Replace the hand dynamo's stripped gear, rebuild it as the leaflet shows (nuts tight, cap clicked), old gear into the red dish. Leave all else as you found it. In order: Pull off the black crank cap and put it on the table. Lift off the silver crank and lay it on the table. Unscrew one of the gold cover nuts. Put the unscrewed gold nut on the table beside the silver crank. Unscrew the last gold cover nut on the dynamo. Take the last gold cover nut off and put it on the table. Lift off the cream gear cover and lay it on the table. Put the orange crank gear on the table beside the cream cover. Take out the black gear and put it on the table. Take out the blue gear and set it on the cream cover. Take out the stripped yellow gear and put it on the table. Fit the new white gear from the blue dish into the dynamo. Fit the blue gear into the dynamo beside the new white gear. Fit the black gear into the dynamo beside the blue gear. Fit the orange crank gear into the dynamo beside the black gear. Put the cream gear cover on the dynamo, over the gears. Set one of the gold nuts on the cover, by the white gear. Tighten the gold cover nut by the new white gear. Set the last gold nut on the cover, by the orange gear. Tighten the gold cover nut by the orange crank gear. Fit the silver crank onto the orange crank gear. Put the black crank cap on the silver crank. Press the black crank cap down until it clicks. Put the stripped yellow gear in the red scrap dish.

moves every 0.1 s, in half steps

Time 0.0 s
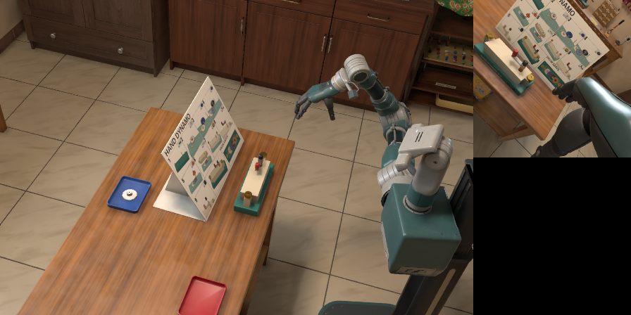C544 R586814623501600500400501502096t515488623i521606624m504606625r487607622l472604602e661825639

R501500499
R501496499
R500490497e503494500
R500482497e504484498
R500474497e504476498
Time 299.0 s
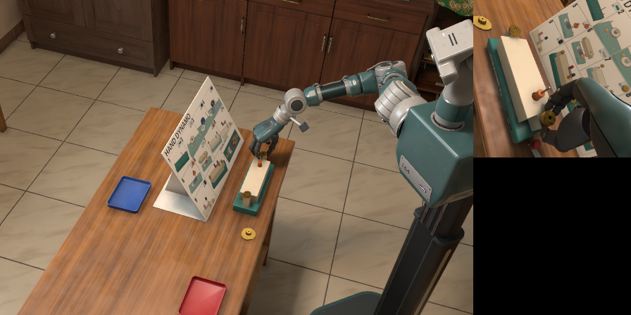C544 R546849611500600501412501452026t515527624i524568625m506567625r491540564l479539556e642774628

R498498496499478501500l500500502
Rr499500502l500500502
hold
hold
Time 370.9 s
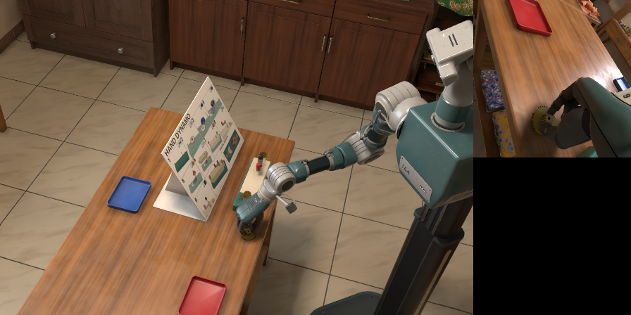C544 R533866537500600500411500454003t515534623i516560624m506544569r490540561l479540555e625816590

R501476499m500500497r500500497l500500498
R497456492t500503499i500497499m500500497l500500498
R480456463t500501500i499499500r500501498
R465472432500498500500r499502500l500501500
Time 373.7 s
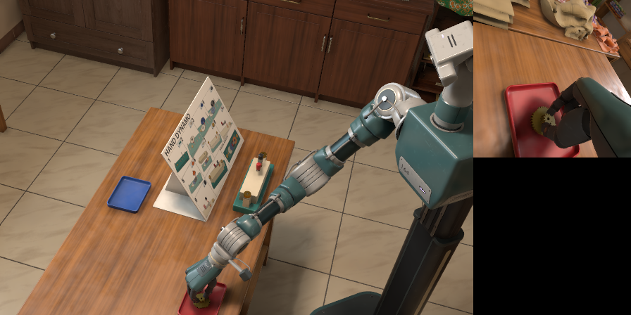C544 R498865473500600500415500448004t515534624i516560625m507544567r490542560l479540554e575808547

hold
hold
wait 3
R503498500
hold
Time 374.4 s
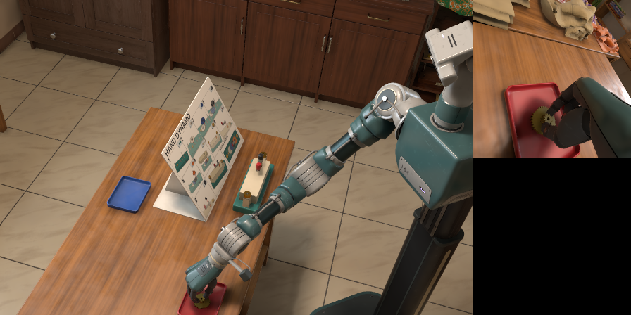C544 R498865473500600500415500448004t515534624i516560625m507544567r490542560l479540554e575809547

hold
hold
R503504500
R503508500
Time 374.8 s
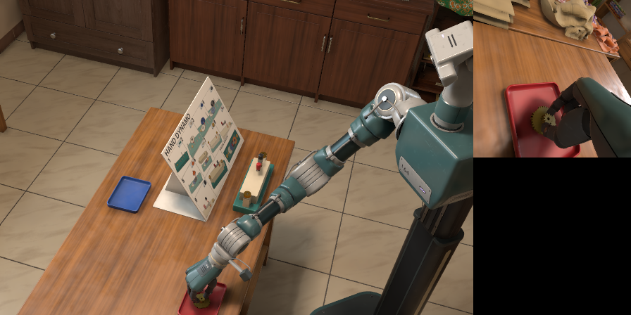C544 R498865473500600499415500448004t515534624i516560625m507544567r490542560l479540554e575809547

R503510500
R503498500
hold
hold
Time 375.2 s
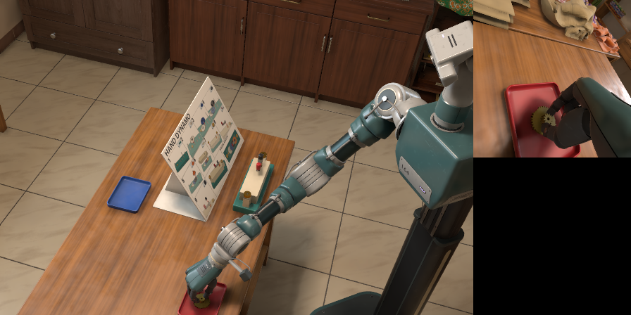C544 R498865473500600499415500448004t515533624i516560625m507544567r490542560l479540554e575808547

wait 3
Rt500502500i500499500
Rt500501500i500499500
Rt500499500i500501500
Rt500498500i500502500
Rt500497500i500503500
R503494500t500497500i500503500
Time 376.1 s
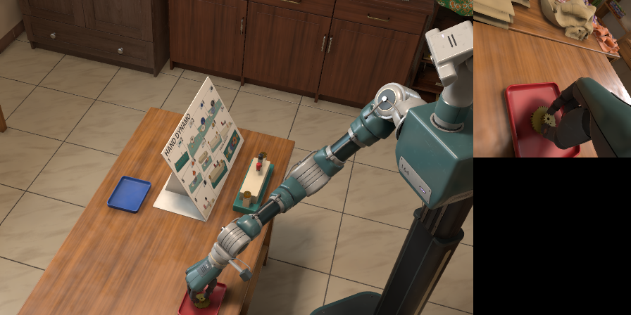C544 R498865473500600500415500448007t515531624i516562625m507544567r490542560l479540554e575809547

R503478500t500491500i499510500m500500502r500500502l500500502
R501456499t500486500i499514500r500498503
R501430499t500482500i499518500r500498503
R504410498t500482500i500518500m499499505r500499503l500500502
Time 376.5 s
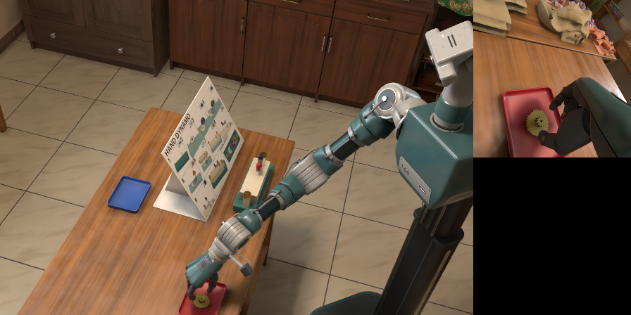C544 R498857473500600499415500448027t515518624i515576625m507544569r490540563l479540556e574808549

R509400502t500482500i500518500
R517400508t500482500i500517500r500500502l500500502
R535408518t500482499i500517499
R554418530t500487498i500512498r500500501
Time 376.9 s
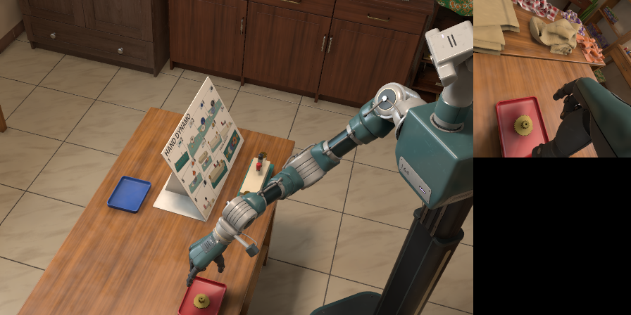C544 R502837475500600499415499448062t515495624i515599625m506543574r490540565l478540558e572806553

R567430537l500499501
R568438538503500500500
R561452532t500499500m500500501
R546464524
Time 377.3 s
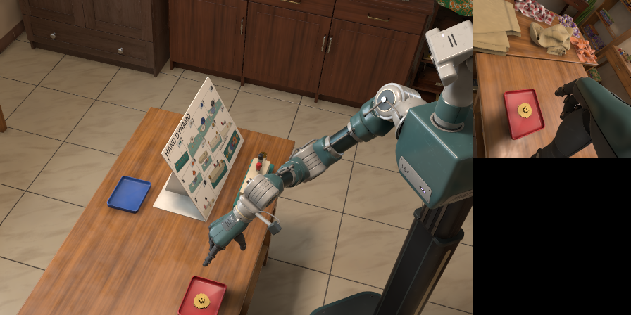C544 R514823483499600500415499448072t515488623i515606624m506543574r490540566l478539559e575808561

R526482513l501500500
R510492504
hold
hold
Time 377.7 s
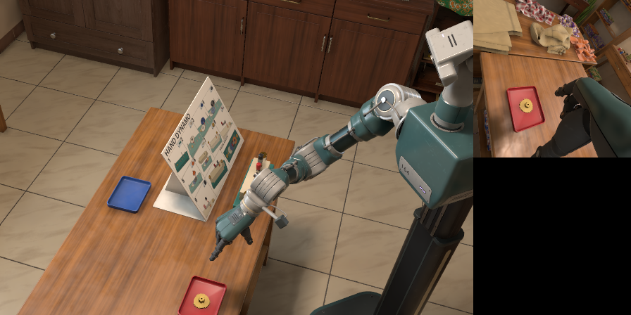C544 R518821485500600501415500448072t515488623i515606624m506543575r490540566l479539559e576808562

hold
hold
hold
hold
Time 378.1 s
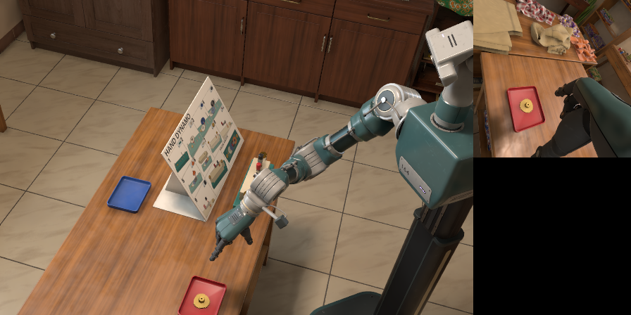C544 R518821485500600501415500448072t515488623i515606624m506543575r490540566l479539559e576808562

hold
hold
hold
hold
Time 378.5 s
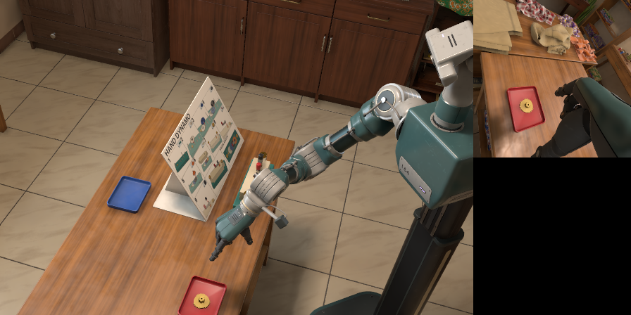C544 R518821485500600501415500448072t515488623i515606624m506543575r490540566l479539559e576808562

done
